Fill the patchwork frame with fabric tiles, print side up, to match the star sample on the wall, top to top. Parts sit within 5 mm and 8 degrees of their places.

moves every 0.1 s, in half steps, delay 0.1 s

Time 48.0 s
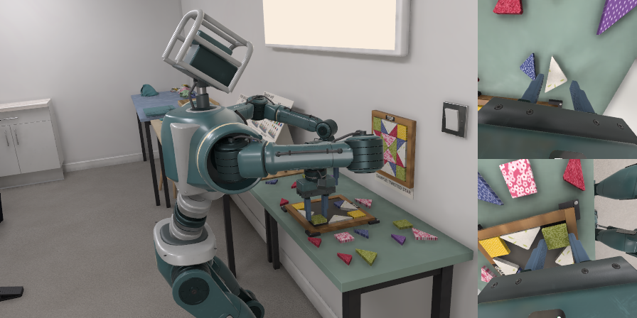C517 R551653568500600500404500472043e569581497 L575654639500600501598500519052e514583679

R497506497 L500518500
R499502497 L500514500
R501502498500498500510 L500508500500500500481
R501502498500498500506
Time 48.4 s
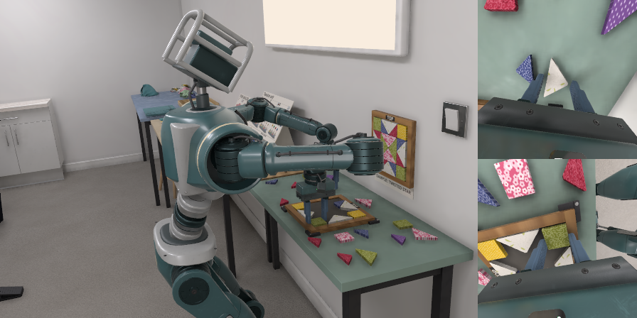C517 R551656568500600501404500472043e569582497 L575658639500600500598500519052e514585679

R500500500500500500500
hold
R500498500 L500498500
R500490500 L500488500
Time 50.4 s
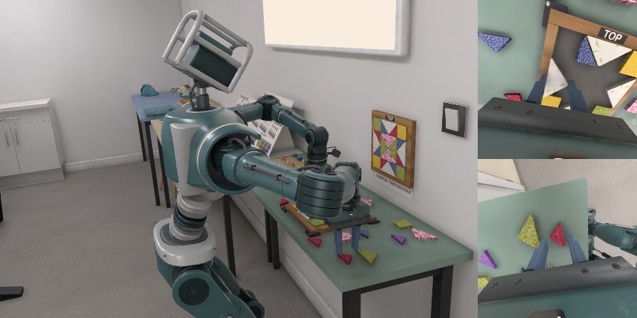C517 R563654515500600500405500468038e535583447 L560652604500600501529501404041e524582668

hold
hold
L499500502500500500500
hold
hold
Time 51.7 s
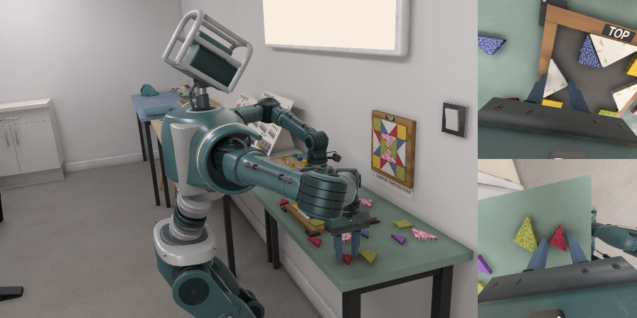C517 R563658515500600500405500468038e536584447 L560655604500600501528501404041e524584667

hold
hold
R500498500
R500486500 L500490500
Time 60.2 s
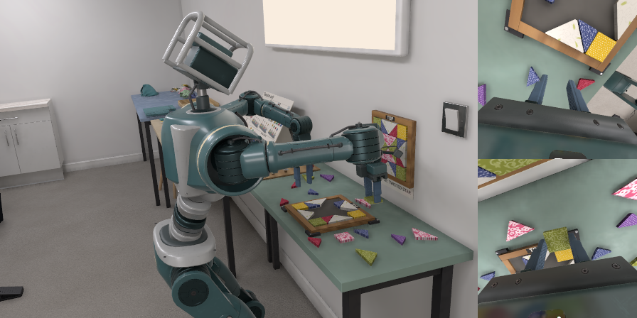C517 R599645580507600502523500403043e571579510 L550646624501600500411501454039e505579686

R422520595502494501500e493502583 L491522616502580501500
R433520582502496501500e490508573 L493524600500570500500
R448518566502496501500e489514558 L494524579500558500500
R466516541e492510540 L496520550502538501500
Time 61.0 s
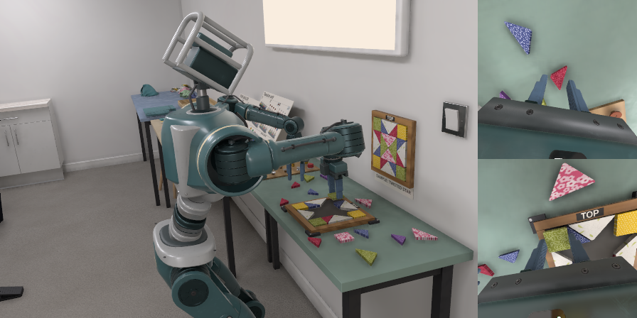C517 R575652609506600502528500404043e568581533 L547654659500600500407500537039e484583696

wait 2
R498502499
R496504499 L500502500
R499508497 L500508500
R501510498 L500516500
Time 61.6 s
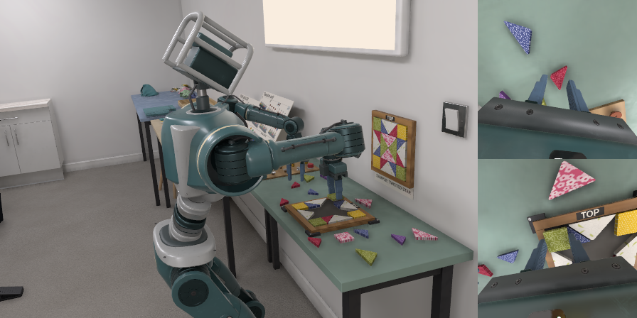C517 R574653608507600502528500404043e568582533 L547654659500600500407500536039e484583696

R500508500 L500520500
R499506502 L500518500
L500512500
R500502500500500500510 L500508500500500500481
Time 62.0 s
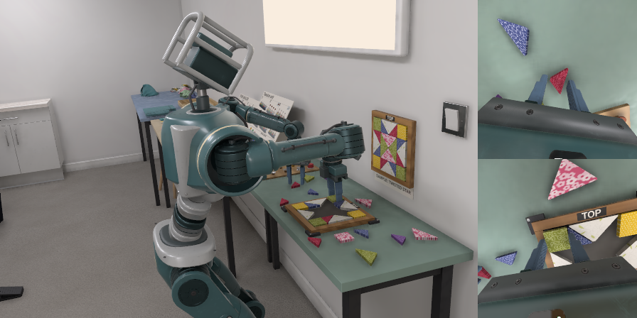C517 R574655608506600502528500404043e568583533 L547658659500600500407500536039e484584696

R500500500500500500506
L498502499
hold
R500498500 L500498500
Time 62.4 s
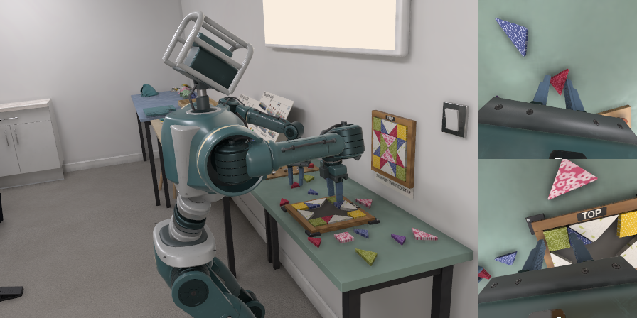C517 R574655608506600502528500404049e568583533 L547658659500600500407500536028e485585696

R500490500 L500488500
R501480498500500500489 L500474500
R502470494500504500500 L502458494500502500500
R502466484500510500500 L506448485
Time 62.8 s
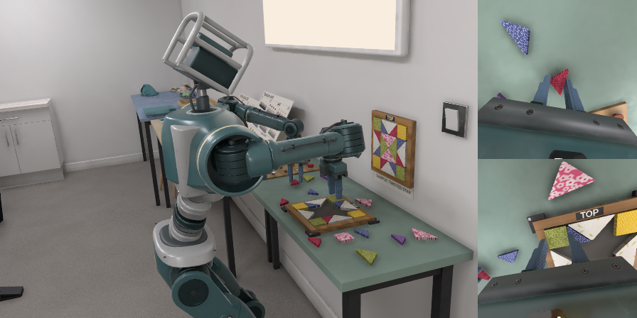C517 R574652608507600502528500404038e568582533 L547655659500600500407500536028e484584696

R507470458501526503500 L514454463500502500500e530478488
R510476433503542503500 L524466434500504500500e555478478
R515488409503558503500 L534482410500506500500e574486468
R517498391502568505500 L538496397500508500500
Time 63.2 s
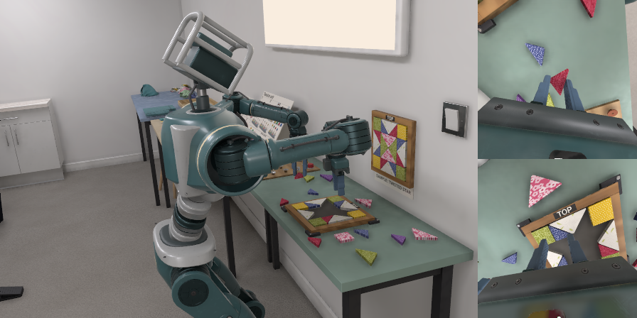C517 R576646600506600502509502400038e569577524 L550646651500600500408500538028e490580694

R517506385502574507500 L539504389500508500500
R518512383500574506500 L540508387498508499500
R517518385500574506500 L541514389498508499500e587506428
R516524389499572504500 L541518391498506499500e581504421
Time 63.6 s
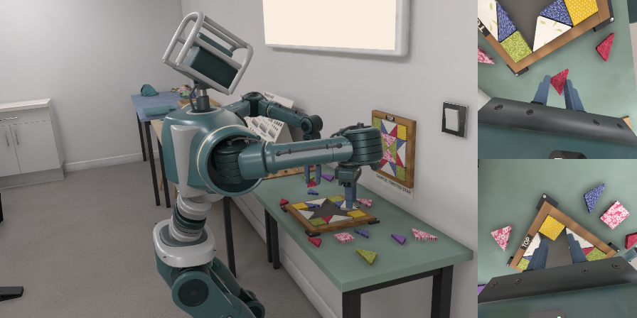C517 R580647571502600502450503414038e569577500 L560647623500600500411500545028e510580682

R513526402499562504500 L533520406499506497500
R510526421499550504500 L526520424
R507520452499532502500 L517516453500502500500
R504514478499516502500 L508510478500502500500
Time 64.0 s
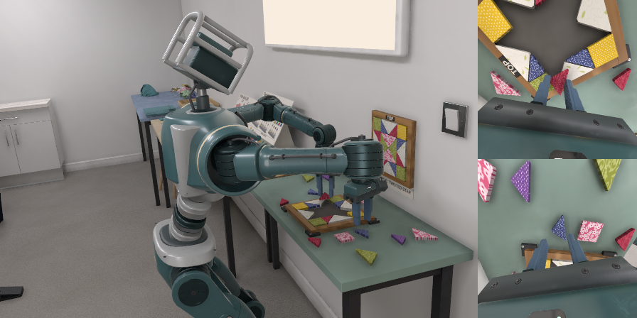C517 R583653552500600501418500443038e564579481 L567651604500600500412500548028e525582666

R501506492
L500502500
hold
hold
hold
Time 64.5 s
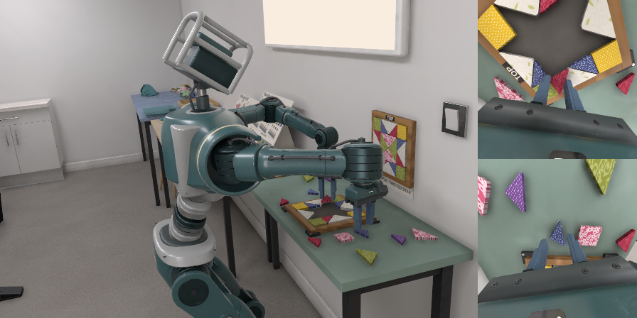C517 R583654550499600501415500447038e563580479 L568652603500600500413500548028e526583664

L501502498
R500502500 L501504496
R501508498 L501510496
R501516498498500499500 L500512500
R500520500 L500510504
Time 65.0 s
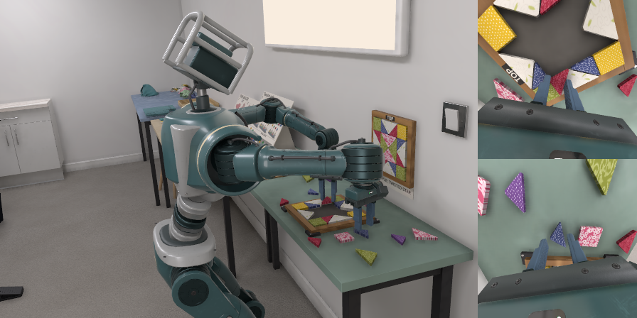C517 R583655550500600500415500447038e563580479 L568654602500600500413500548028e527584663

R500520500 L502506507
R500514500 L502502505
R500506500501500498481 L501500503500502500510
R500502500 L500500500500502500506
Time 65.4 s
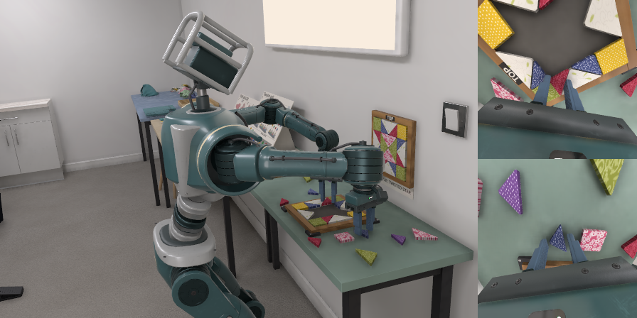C517 R583659550500600500415500447038e564582480 L568655603500600500413500549028e526584664

L500500500500500500500
hold
R500498500 L500498500
R500488500e499488497 L500490500
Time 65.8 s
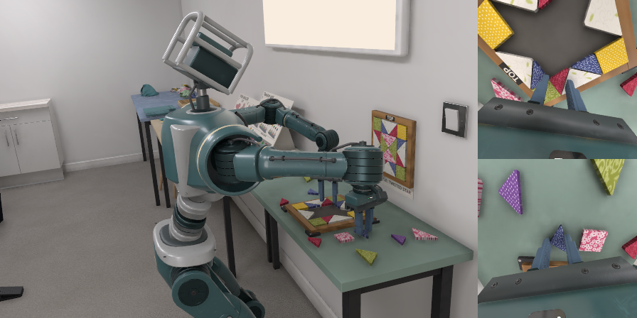C517 R583659550501600500415500447028e564582480 L569655603500600500413500549034e526584664

R500472500e499482502 L500480500500498500505
R498456506500496500500e498480499 L498470506500496500500
R495450513499492502500e499478502 L494466517500488500500
R489454534499482502500e508478520 L488468543500468500500
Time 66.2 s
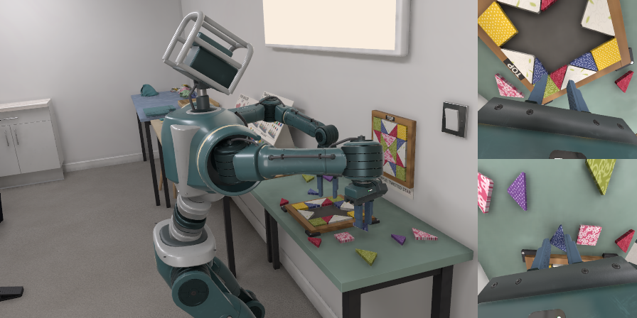C517 R583651551500600500416500445028e563579480 L568649604501600500412501547039e526582664

R483468556500470500500e515484540 L480478571500448500500
R476488576500460500500e522494562 L474496597500430500500
R472508586500454500500e524506577 L469514610500420500500
R474522580500456500500e520512572 L471526600500426500500
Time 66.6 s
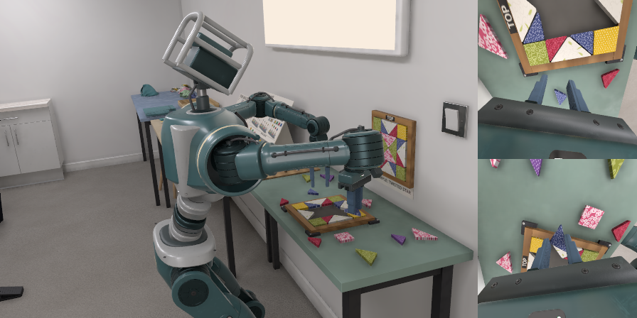C517 R579646564500600500433500426028e567576489 L563646621501600500400501504039e517580676

R478526564502464501500e514516561 L476532581499440502500
R487524540502478501500e507510539 L486528550501462503500
R495518519501490498500e503506520 L491522524502482501500
R498508506501496498500 L497512509500492500500
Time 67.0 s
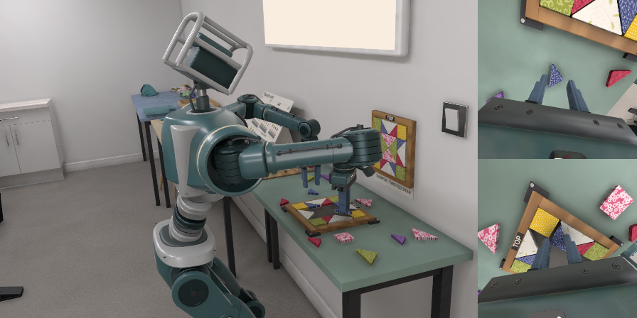C517 R575652576500600500451500413028e570578502 L559653637500600500406500466039e505582686

L499502502500498500500
hold
hold
hold
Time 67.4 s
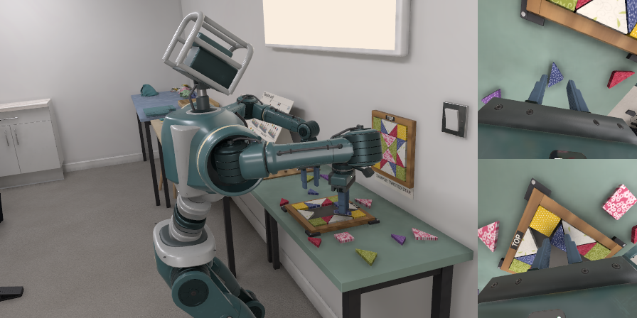C517 R574652576500600500453500412028e570579503 L558654637501600500407501464039e504583687

R502508501 L500510500
R502516501 L503518499
R503514497 L503520499
R505508493 L500518500499500502500
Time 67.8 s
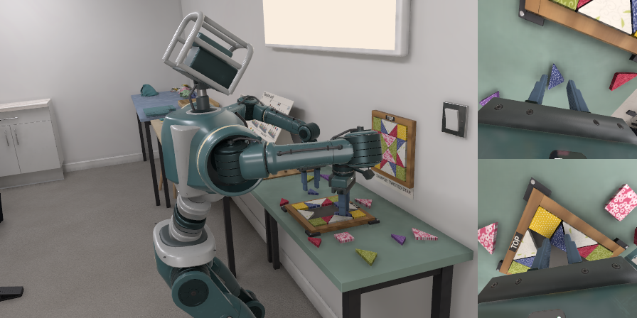C517 R575654576500600500452500412028e570580503 L559656637501600500407501464039e504584686

L498514499
R500500500500500500510 L500508500500500500481
R500500500500500500506
hold
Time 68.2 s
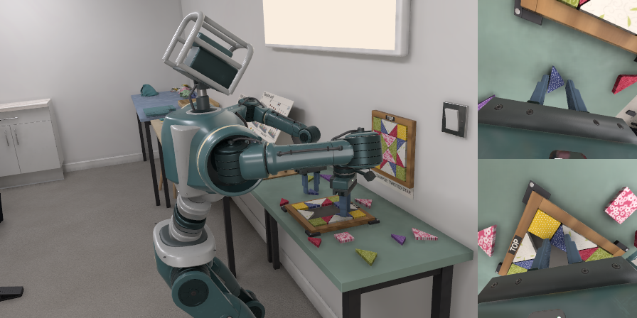C517 R575655576500600500452500412032e570580503 L559659637500600500407500464030e505585686

hold
R500498500 L500498500
R500490500e500500500 L500486500e500486500
R500480500500500500518e499490497 L500472500
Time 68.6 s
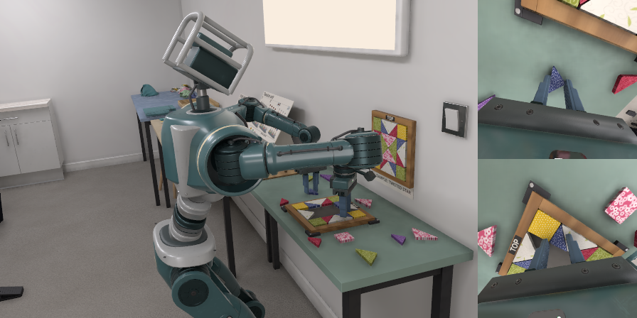C517 R575655576500600500452500412034e570580503 L559658637500600500407500464028e505585686

R500470494500502500500 L500458496500496500500
R499464485500508500500 L498452489500488500500
R502466460502518501500 L498456471500470500500
R504476431499526502500 L497466452502448501500
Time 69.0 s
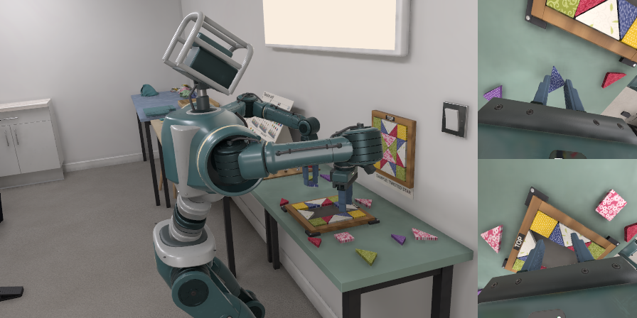C517 R575648573501600500449501414052e569577500 L558649635500600500410500457028e504581686

R505488406499536502500 L495482432502430501500e540482468
R505498391500544500500 L493496421500418500500
R505506382500546500500 L493500416500412500500
R506512381500548500500e443506395 L491500416500408500500
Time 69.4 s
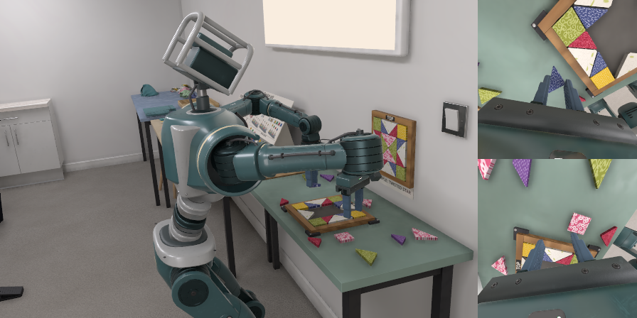C517 R577646551500600501426501433052e564576481 L557645620500600501446501416028e512578680

R505518382499548502500e439510407 L491500416500408500500
R503524388499544502500e435518416 L493500416498410499500
R503528401498538499500e441518435 L495504417498410499500
R502526420498532499500 L493508416500408500500
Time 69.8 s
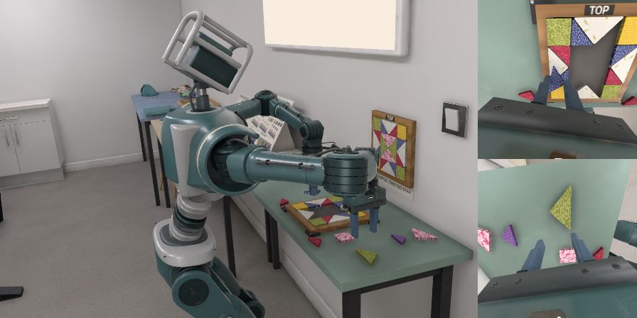C517 R578650526500600501407500463052e550579459 L556646601500600500513500401028e522577669

R504518450499520502500 L493514416500408500500
R500512477499510502500 L494518419500412500500e535506434
R501506492 L494520430501424498500e529506440
R501502498 L496520443499438497500e521508450
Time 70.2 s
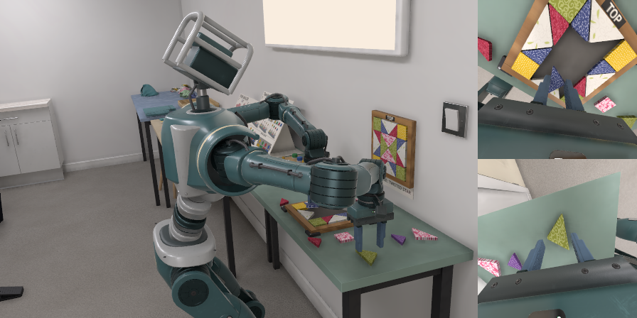C517 R578654516499600501403500476052e542581452 L554649583500600501572501430028e531578654

L496516464498460499500
L497510484500482500500
L500506496500492500500
hold
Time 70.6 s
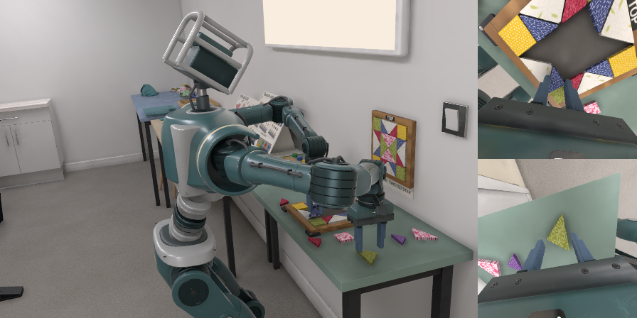C517 R578654516500600501403500476052e542581452 L554652576500600501587500451028e535580646

L500500500
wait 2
L502502501
R500502500 L502504501
R500510500 L502508501
R500516500 L500512500
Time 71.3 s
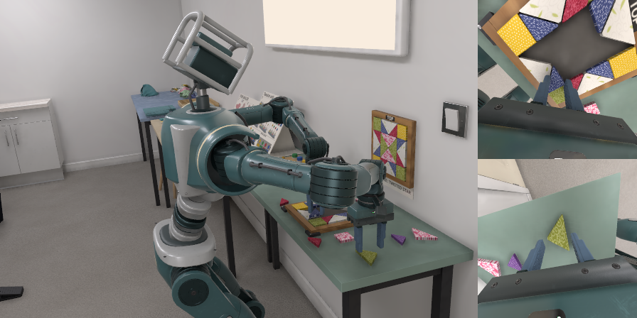C517 R578654516500600501403500475052e542581452 L554653576500600501587500452028e535580646

R500518500498500499500 L497510497
R500518500 L496506494
R500514500
R500508500500500500481 L498502499500502500510
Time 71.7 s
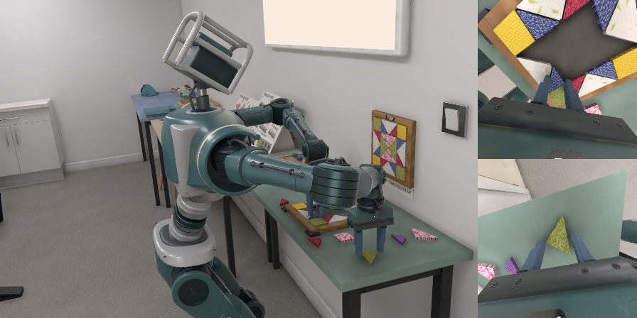C517 R578658516500600500403500475052e543582453 L554655575500600501587500452028e535582645

R500504500 L500500500500502500506
L500500500500500500500
hold
R500498500 L500498500
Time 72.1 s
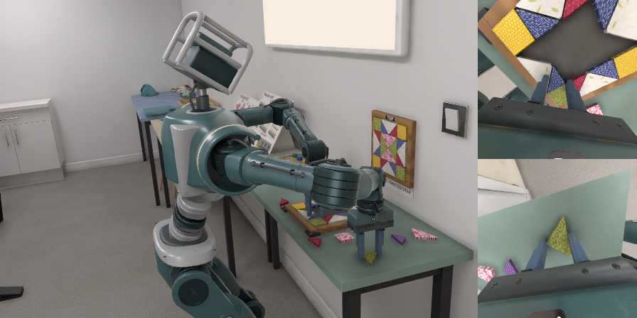C517 R578659516500600500403500475041e543582453 L553655575500600501587500451034e535582645

R500486500 L500490500
R499472502 L499480502500500500505
R498458506500496500500 L497470507500498500500
R496450518500488500500 L492464516500496500500
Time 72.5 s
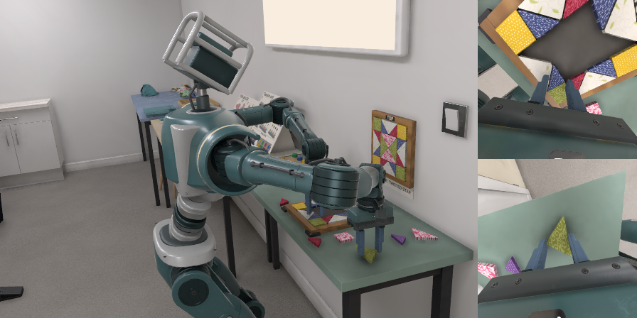C517 R578656516500600500403500475041e543582453 L553653575500600501587500451035e535581646

R491454546500468500500 L482468538500492500500
R487466576500446500500 L470478563500488500500
R480482604500428500500e564478569 L458492589500484500500e455482586
R476494621500416500500e573480591 L450502605500480500500
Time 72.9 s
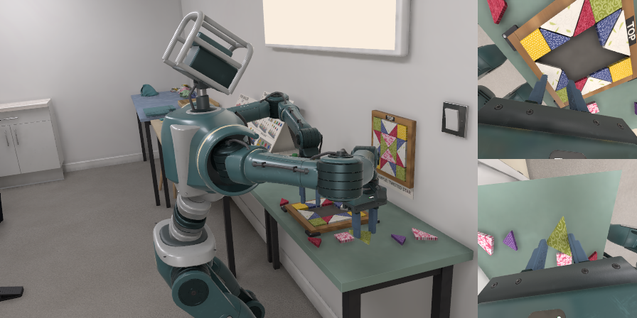C517 R576646526500600500412500453041e548578457 L549646584500600501590500456039e531577655

R475502629500410500500e573488608 L448512611500478500500
R473510631502408501500e564496616 L449522607501478503500
R473516629502408501500e553502622 L455528592501480503500
R475518625502412501500 L462528573500486500500
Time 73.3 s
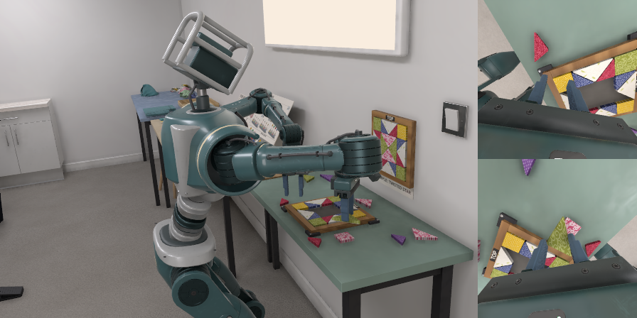C517 R571646554500600499461499408041e564575481 L538648607500600500596500471039e515576677

R478520611502422501500 L475524548500490500500
R482520587502438501500 L489518524
R490516554503460499500 L497508507
R497512525501482498500 L499502502502500501500
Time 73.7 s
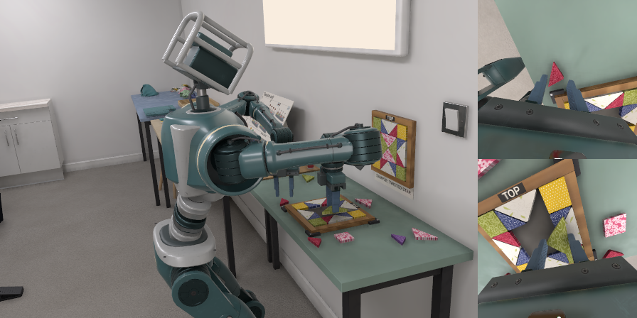C517 R565651578499600500520500402041e570578505 L532653619500600500598500479039e505579686

R499506508500494500500
hold
hold
hold
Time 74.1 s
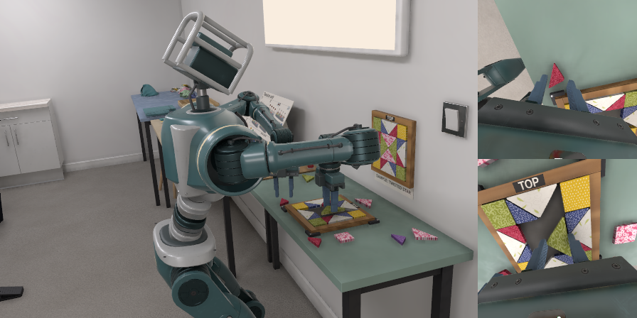C517 R565652582500600500529500404041e571579509 L532654619500600501598500479039e505579686

hold
R500508500 L500508500
R501514498 L500518500498500499500
R501514496 L500520500
R501508496 L500518500
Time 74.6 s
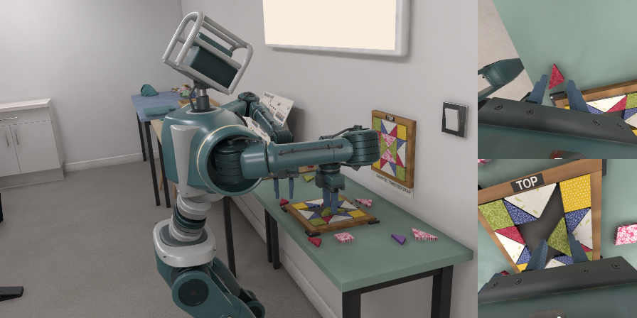C517 R565654582500600500528500404041e571580509 L532656619500600500598500479039e505580686

L501512498
R501500498500500500510 L501508498500500500481
R500500500500500500506 L500504500
R500500500
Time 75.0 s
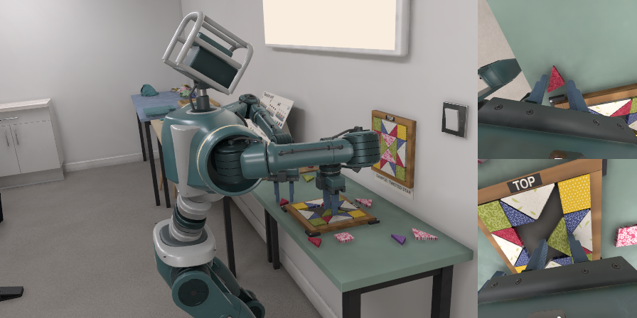C517 R565655581500600500528500404042e571581508 L532659619500600500598500479037e506582686

hold
R500498500 L500498500
R500490500 L500486500
R500480500500500500505 L500472500
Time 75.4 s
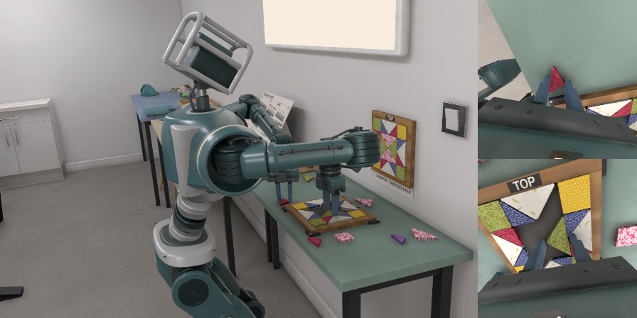C517 R565655581500600500528500404047e571581508 L532659619500600500598500479028e505582686

R505470498500502500500 L503458497500504500500
R512464490500508500500 L511450493500512500500
R531468475500520500500 L529456481500530500500e523470479
R553476460499534497500 L545468466502550501500
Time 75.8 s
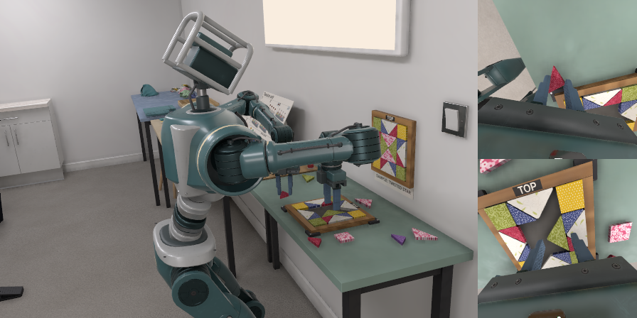C517 R566650581500600500527500404052e570578506 L533651618500600500597499477028e505578686

R573488446499546497500 L562482453500568500500
R584498435498556499500 L572494446500580500500
R590500431496558499500e490494458 L577500441500586500500
R590502431497558497500 L577502441500588500500
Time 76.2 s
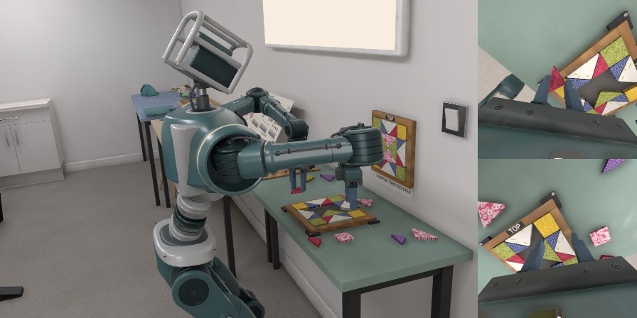C517 R581645569501600499492499400052e569576496 L546645608500600500573500432028e516575676

R592504432498560495500 L577504441499590497500e552510430
R590512431498560495500 L577508441499590497500e545508431
R590520431500560496500 L579514442499588497500e543514426
R587524434500558496500 L577520443499584497500
